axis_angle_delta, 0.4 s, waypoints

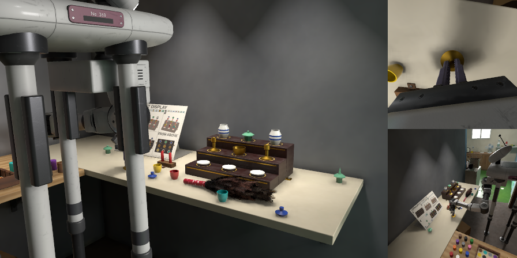R 543 365 28, 0 0 -100, -37 93 0, 13. Base. Camera -444 -776 485, 78 59 -20, 60 -80 -2

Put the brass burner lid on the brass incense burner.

position: 1.5 -3.1 6.1; rotation: -0.20 0.11 -0.97 1.8; gripper: 0.0
base: 0.0 0.0 0.0
